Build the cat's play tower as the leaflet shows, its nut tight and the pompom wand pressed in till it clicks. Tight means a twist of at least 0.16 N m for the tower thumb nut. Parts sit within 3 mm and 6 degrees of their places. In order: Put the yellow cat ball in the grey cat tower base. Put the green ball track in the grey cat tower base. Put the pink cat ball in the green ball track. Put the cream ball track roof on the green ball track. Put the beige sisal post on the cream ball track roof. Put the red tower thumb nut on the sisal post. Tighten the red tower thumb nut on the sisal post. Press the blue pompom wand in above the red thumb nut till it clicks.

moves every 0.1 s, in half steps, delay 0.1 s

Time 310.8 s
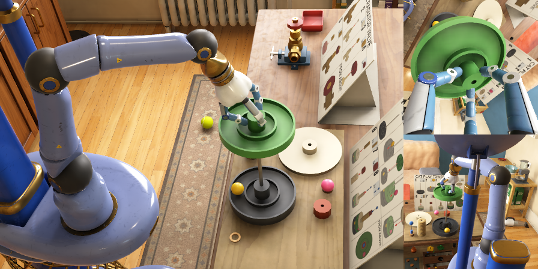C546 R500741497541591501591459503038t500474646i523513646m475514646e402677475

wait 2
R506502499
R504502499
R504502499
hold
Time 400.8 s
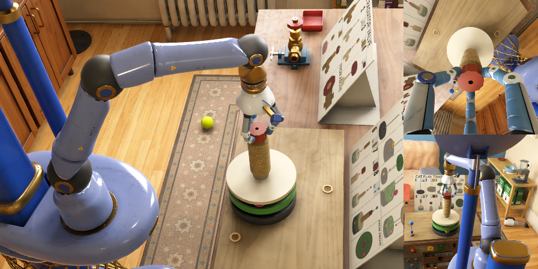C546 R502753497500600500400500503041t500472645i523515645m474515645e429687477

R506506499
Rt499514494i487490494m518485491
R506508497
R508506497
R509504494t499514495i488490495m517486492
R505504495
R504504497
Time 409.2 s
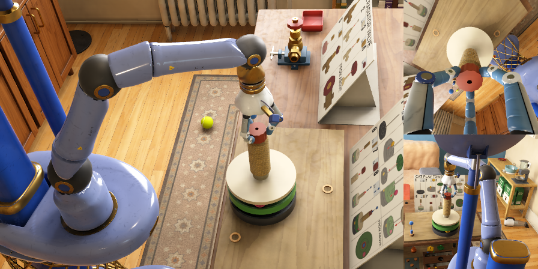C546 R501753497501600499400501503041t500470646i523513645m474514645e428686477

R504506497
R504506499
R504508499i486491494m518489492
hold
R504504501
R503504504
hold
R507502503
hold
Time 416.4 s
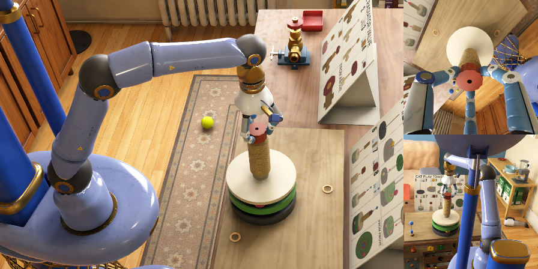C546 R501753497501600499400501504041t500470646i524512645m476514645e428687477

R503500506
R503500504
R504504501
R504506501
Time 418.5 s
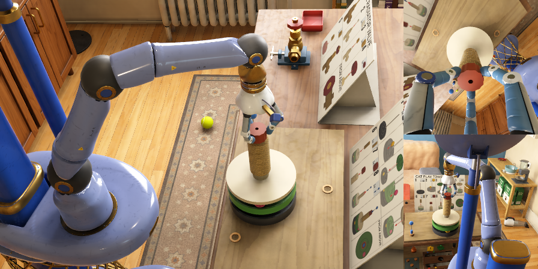C546 R502753497500600499400500503041t500471645i524514646m475515645e429687477

R506506501
R506508501
hold
R509508503
R511504502
R508504501
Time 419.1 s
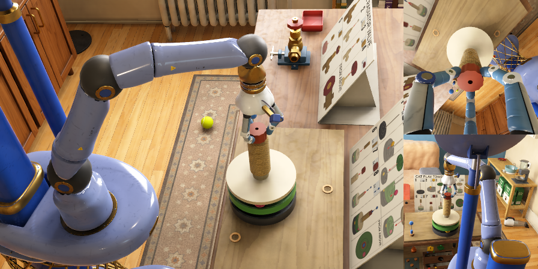C546 R502753497500600499400500503041t500471645i523514645m475514645e429687477

R506506499
hold
R506508499
hold
R508506501
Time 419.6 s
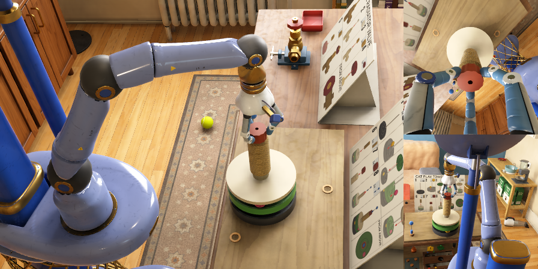C546 R502754497500600499400500503041t500472645i523514645m474514645e429687477

R510504498m517486492
hold
R506506499
hold
R506508499t499514495i488490495
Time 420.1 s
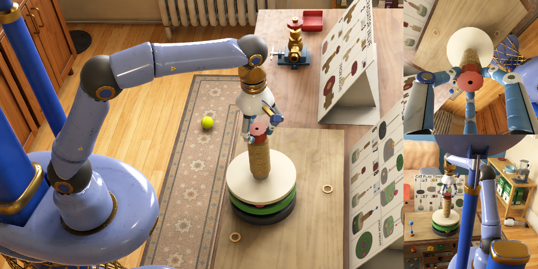C546 R502754497500600500400500503041t500472645i523515645m474514645e429687477

hold
R506506499
R508504499t499514495m519486491
R510504496
R506504497
hold
R506506499
R506508499
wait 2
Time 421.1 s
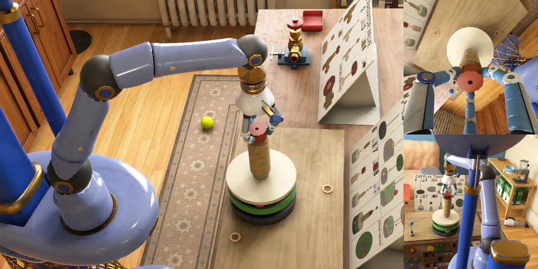C546 R502753497500600500400500503041t500472645i523514645m474514645e429687477

R505506495
R507504495
R508506499t499515494m519487491
R506506499
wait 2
R506498499
R506490499
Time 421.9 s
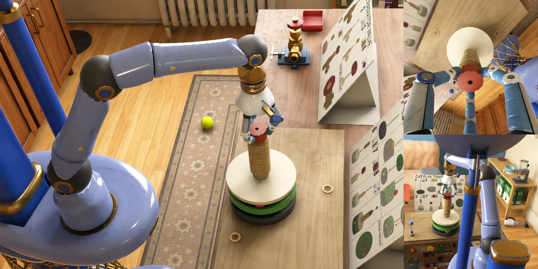C546 R502753497500600500400500503041t500472645i523514645m474514645e429687477

R506490499t499515494i489490495m520487490
hold
hold
R506488497
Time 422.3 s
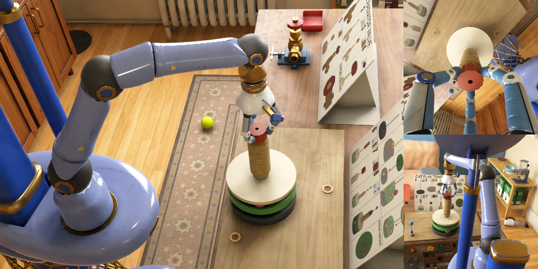C546 R502753497500600499400500503041t500472645i523514646m474515645e429687477

R506484499502498498500
R502502498500500500500
Rt500514495i482490491m518490492
R504500497
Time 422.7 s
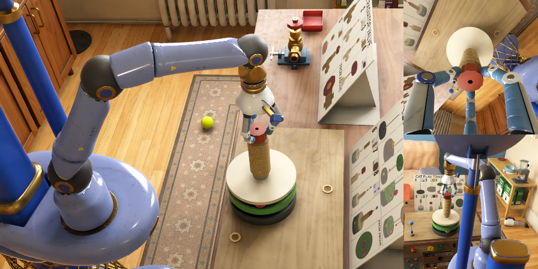C546 R501753497500600499400500503041t500471646i523513646m475514645e429687477

hold
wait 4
R506502497i484490492m518489492
R506504497500498500500
R506506499
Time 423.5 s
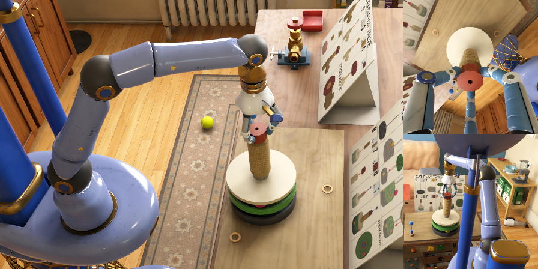C546 R502753497500600499400500503041t500471646i523514646m475515645e429687477

R506508499
R504502497
hold
hold
hold
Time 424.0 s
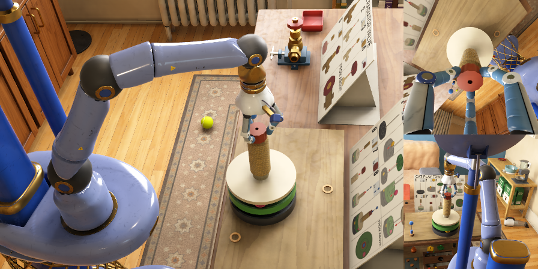C546 R502753497500600499400500502041t500471646i523514645m474515645e429687477

hold
hold
R506504497
R506506497
hold
R506508497
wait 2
R504508499
hold
Ri485490493
R504506499
hold
R504504497
hold
R504502499
R504500501
hold
R504504499
R504506499502500500500
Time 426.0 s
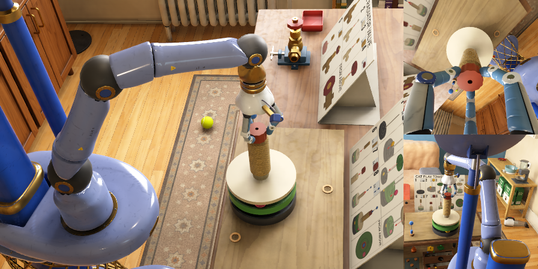C546 R501753497500600499400500503041t500471646i523513646m475514645e429687477

R504508499
hold
R506506501
R508502501
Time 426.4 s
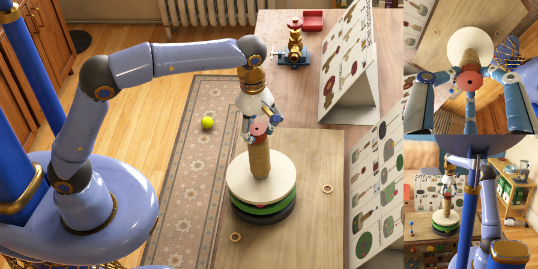C546 R501753497501600500400501503041t500471646i523513645m475514645e428687476

hold
R506502499
R508500497i485489493m518488492
R506502499
R506504499
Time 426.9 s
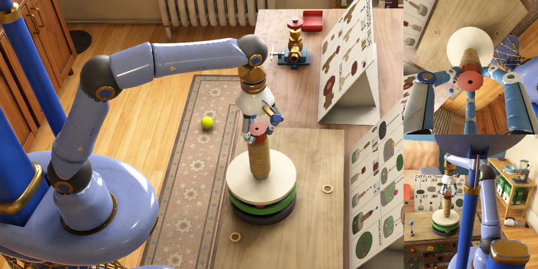C546 R502753497500600500400500503041t500471646i523514646m475515645e429687476

R506506499
R504508499
hold
R506506497
R505504495
R503504495
R503502495
R501500496
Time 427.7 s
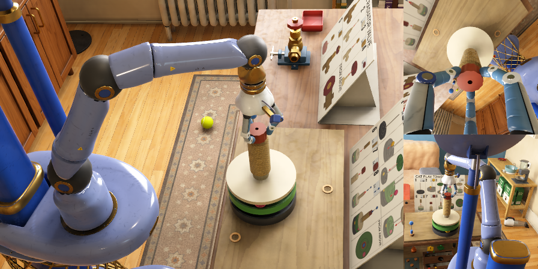C546 R501753497500600500400500502041t500471646i523513645m474514645e428687476

R504502497
R504504499
hold
R504506497
R504508497t499515494i486490494m519488491
R502506500
R500502500
hold
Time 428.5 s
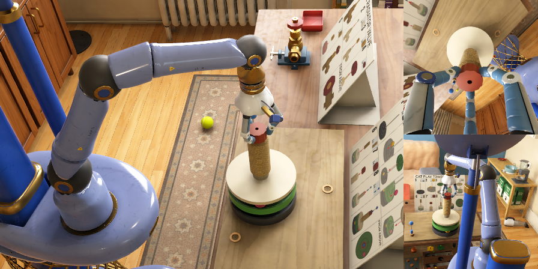C546 R501753497501600500400501503041t500471646i523513645m474514645e428687476

R504502499
R502500502
R502502502
R502504502
hold
R504506501
hold
R505504503
R507502505
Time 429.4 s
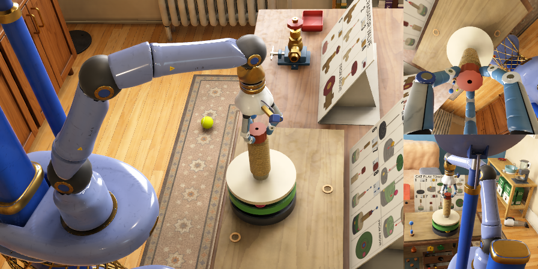C546 R501753497501600500400501503041t500470646i523512646m475514645e428687476

hold
R509502503
R507500503
R507502503
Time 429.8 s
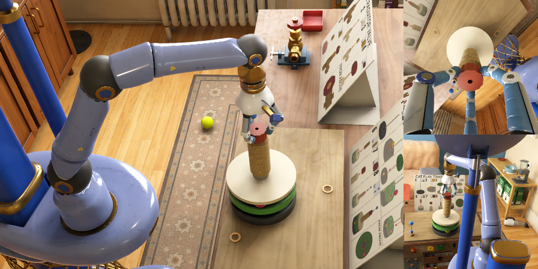C546 R501753497500600500400500503041t500471646i524513646m475515645e429687477

R504504501i484491493m517487492
R504506501
hold
R507508503
R509506503
R510504500
R508504501
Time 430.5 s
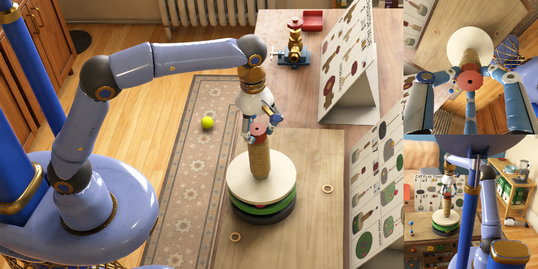C546 R501753497500600500400500503041t500471646i524513646m475514645e429687477

R506504499
R506506499
hold
R506508499
R508506499
R510504496
R512504496
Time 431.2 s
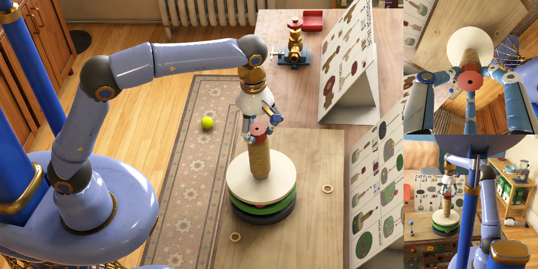C546 R502753497500600500400500502041t500471645i523513646m475515645e429687476

R509502494
R507500495
R506502497
R506504497i486490494m518486491
R506506497
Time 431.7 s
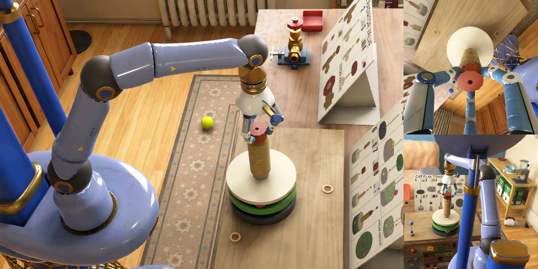C546 R502753497500600500400500502041t500472645i523514646m474515646e429687476

R506508497
hold
R507504495
R505502493
R503504495
R504506497
hold
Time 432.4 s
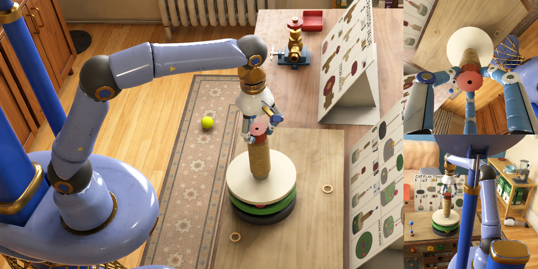C546 R501753497500600500400500502041t500471646i523513646m474514645e429687476

R504508497
hold
R503504495
R503502495
R504504497
hold
R504506497t499515494i487491494
R504508497
hold
R504506497
R501504496
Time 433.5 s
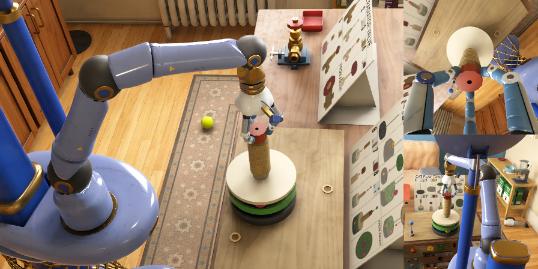C546 R501753497500600500400500502041t500470646i523512645m474513645e428687476

R501504494t499516494i488492495m519488491
R501502496
R502500500
R502502500
R502504500
R504506499
hold
R502506498
R500504500
R500502502
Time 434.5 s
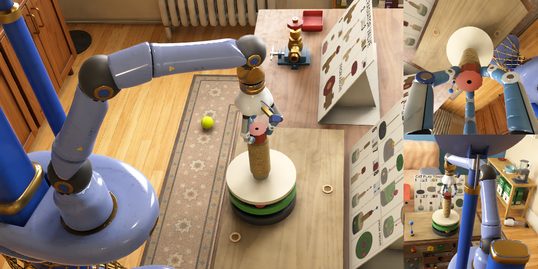C546 R501753497501600500400501503041t500470646i523512645m474513645e428686476

R504504499
hold
R504506499
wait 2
R502506502
R503504504
R503502504
R503502506
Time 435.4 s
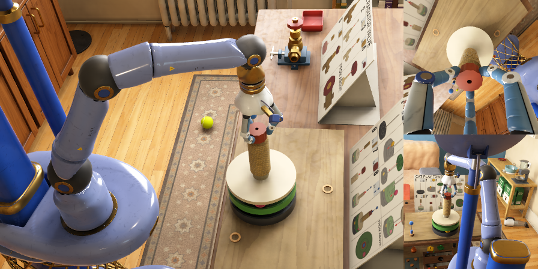C546 R501753497501600500400501503041t500470646i523512646m475513645e428687476

R505500503
hold
R504504501
R504506501
R504508501
hold
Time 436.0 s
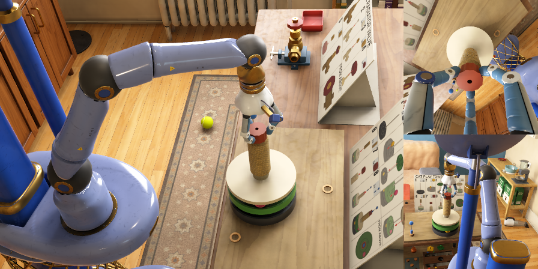C546 R501753497500600500400500503041t500470646i524512646m475514645e428687476

R507506505
R507504507
R507504503
R504504501
R504506499
hold
R504508501
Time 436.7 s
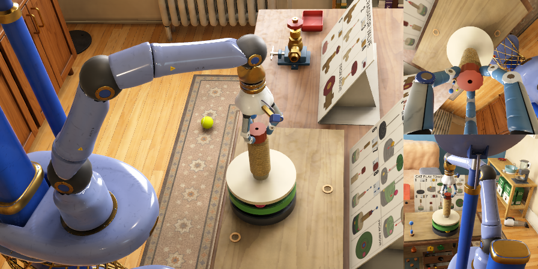C546 R501753497500600500400500503041t500471645i524512646m476514645e429687476

hold
R509504503
R511502504t499516494i487493495m517486491
hold
R511500504
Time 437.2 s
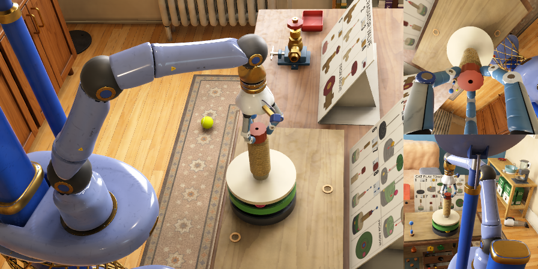C546 R502753497500600500400500503041t500471645i525513646m476515645e429687476

R508500501
R506504499
hold
R506506501
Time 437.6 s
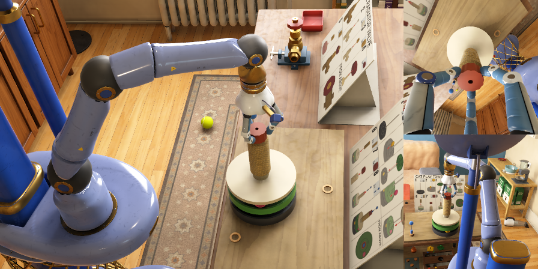C546 R502753497500600500400500503041t500472645i524513646m476515645e429687476

R506508501
hold
Ri486493495m516484491
R506508499
hold
R506506499
hold
R510502500
R512502498
R512502498
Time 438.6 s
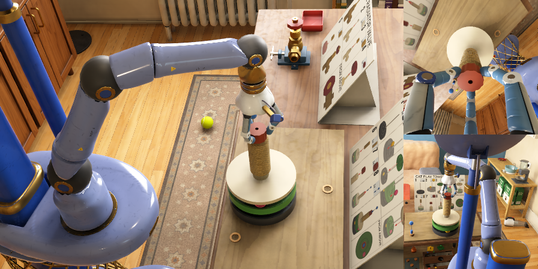C546 R502753497500600500400500502041t500472645i524514646m475515645e429687476

R512500498
R508500499
R506504499
R506504499
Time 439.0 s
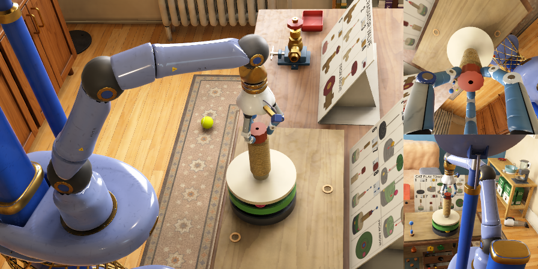C546 R502753497500600500400500502041t500472645i523515646m475515645e429687476

R506506499
R506508499
R508508499
R512504496
R511502494
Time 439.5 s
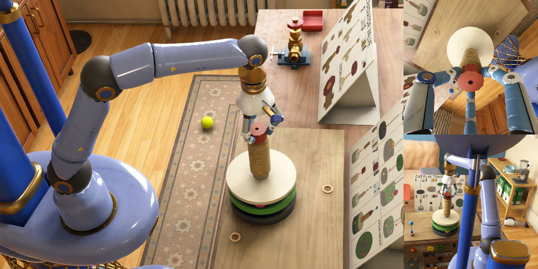C546 R502753497500600500400500502041t500472645i523515646m474515645e429687476

R506504497
hold
R506506499
R506508499
Ri488490495m519485490
R508506497
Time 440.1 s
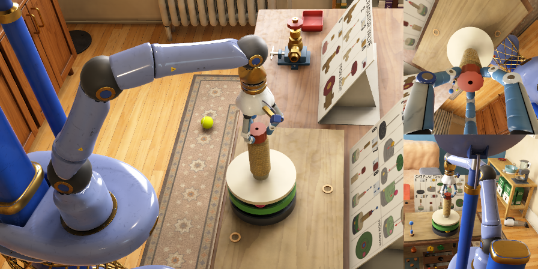C546 R502754497500600500400500502041t500472645i523514646m474515645e429687476

R507504493
R509504493
R509502491
R507500493
R505502495
R504504497
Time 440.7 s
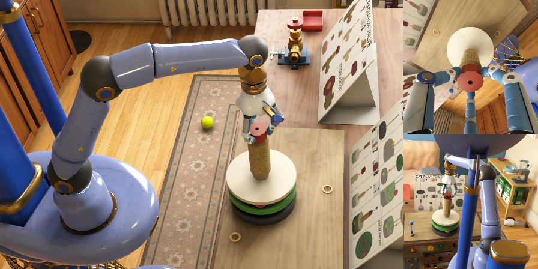C546 R502753497500600500400500502041t500472645i523514646m474515645e429687476

R505506495
R505506495
Rt499514495i489491496m519486491
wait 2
R505498495t499515494m520486490
R505490495
R505490495
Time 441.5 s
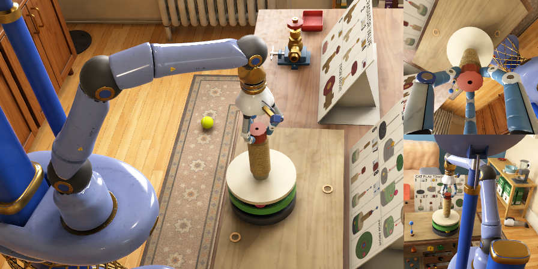C546 R502753497500600500400500502041t500471646i523514646m474514645e429687476

hold
hold
R504494499
R504498501
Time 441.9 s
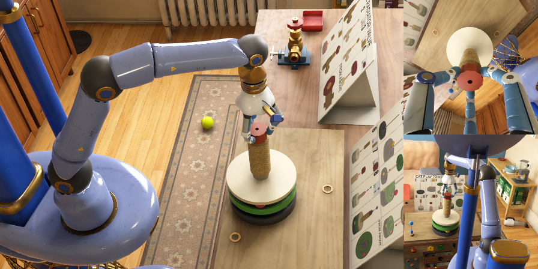C546 R502753497500600500400500503041t500471646i523514646m474514645e429687476

R504500501t499515494i489491495m521486489
R504502501
hold
R504502499
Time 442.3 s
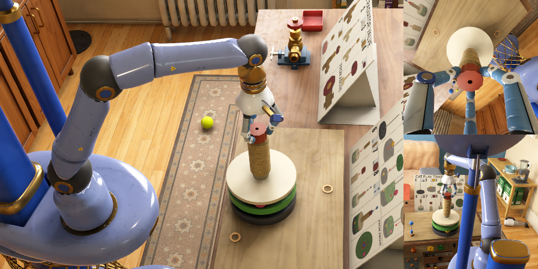C546 R502753497500600500400500503041t500471646i523513646m475514645e429687476

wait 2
R504502499500546500500t499517493i487490494m522486488
R504502499500592500500t499517493i486490493
R504502499500608500500t499517493m522485488
R506502499502608500500t499517493
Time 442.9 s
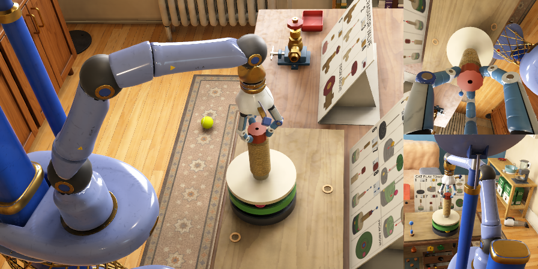C546 R501753497500600499407500536041t500471646i524512646m475515645e428687477

R506502499500610500500
R504502499500612500500
R504502497500610500500
R504502497500610500500
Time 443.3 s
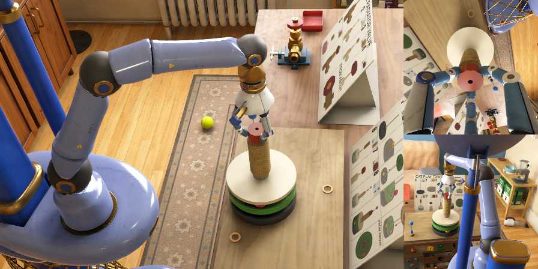C546 R502753498501600500464500593041t500471645i524513646m476515645e428686480

R504502497500610500500
R504502497500610500500t499517493i485492494m521483488
R504502497500610500500
R504502497500610500500
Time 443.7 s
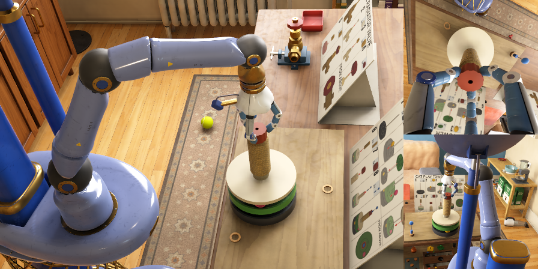C546 R502753497501600500544500590041t500472645i524513646m476516645e427686482

R504502497500610500500
R504502497500610500500
R504502497498608500500
R504502497498610500500
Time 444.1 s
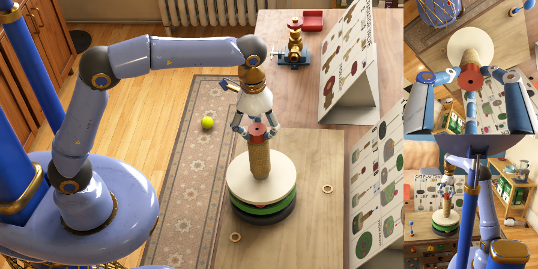C546 R502754497501600500596499527041t500472645i524513646m476515645e427686484

R502502498500610500500
R502502498500610500500t499517493i483493494m520482488
R502502500498610502500
R502502500498610502500
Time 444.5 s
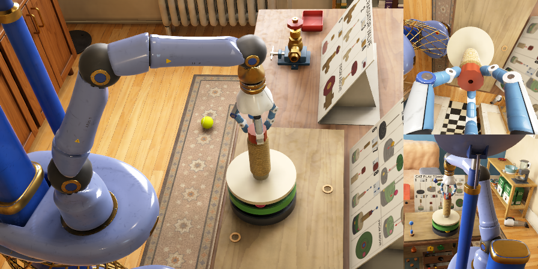C546 R502754497501600500585499447041t500472645i525513646m476515645e427686487

R502502500500610500500t499517493m518482489
R502502500500610500500
R502502500498610500500
R504500499498610502500
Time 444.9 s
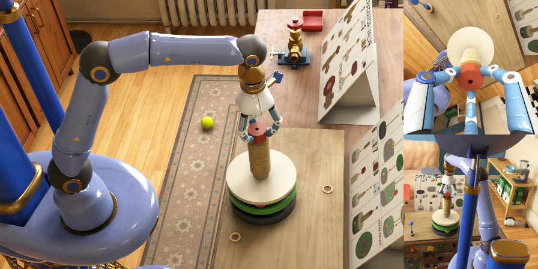C546 R502754497501600500518500402041t500471645i524513646m476515645e427686489

R502500500500610500500e462484516
R502502500500608500500
R502502502500610500500
R504502501500602502500t499513496i488494496m516487492
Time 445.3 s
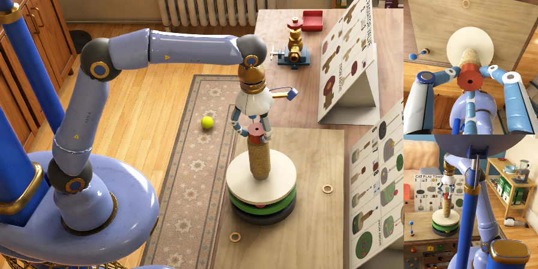C546 R502754497501600500439500421041t500471645i524513646m475514645e426687493

R504500501500562502500t500504499i496498499m506495498
R504502501498516500500t500499500i500501500m499500500
R504502499500478500500i501501500m499500500
R504502499500452500500t500499500i501501500m499501500
